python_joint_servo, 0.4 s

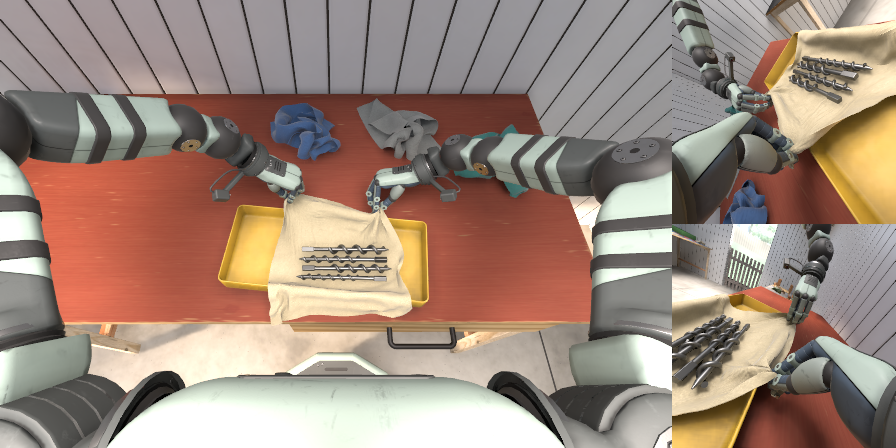R joints 90 31 45 73 -5 -49 -82, 485 -90 900, -37 32 -87, 27 94 23, 0, tips 11 31 106, 18 41 105, 2 43 106, -11 39 102. L joints 108 30 40 92 12 -27 -112, 497 101 924, 8 -1 -100, 8 100 0, 0, tips 11 -34 104, 19 -40 105, 3 -42 106, -11 -38 102. Torso joints 802. Base. Head 0 62. Camera 120 0 1516, 47 0 -88, 0 -100 0
right.servo_j([1.579, 0.545, 0.777, 1.281, -0.092, -0.863, -1.434])
right.gripper.move(0.000)
right.move_thumb(0.011, 0.031, 0.106)
right.move_index(0.018, 0.041, 0.105)
right.move_middle(0.002, 0.043, 0.106)
right.move_ring(-0.011, 0.039, 0.102)
left.servo_j([1.877, 0.524, 0.706, 1.611, 0.207, -0.479, -1.951])
left.gripper.move(0.000)
left.move_thumb(0.011, -0.034, 0.104)
left.move_index(0.019, -0.040, 0.105)
left.move_middle(0.003, -0.042, 0.106)
left.move_ring(-0.011, -0.038, 0.102)
torso.move(0.802)
base.move(0.000, 0.000, 0.000)
head.move(0.001, 1.082)

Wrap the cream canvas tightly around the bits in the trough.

right.servo_j([1.694, 0.564, 0.707, 1.409, -0.089, -0.761, -1.525])
right.move_thumb(0.019, 0.077, 0.077)
right.move_index(0.014, 0.016, 0.090)
right.move_middle(0.005, 0.030, 0.098)
right.move_ring(-0.011, 0.038, 0.102)
left.gripper.move(0.001)
left.move_thumb(0.019, -0.073, 0.079)
left.move_index(0.013, -0.016, 0.090)
left.move_middle(0.004, -0.028, 0.097)
head.move(0.004, 1.080)
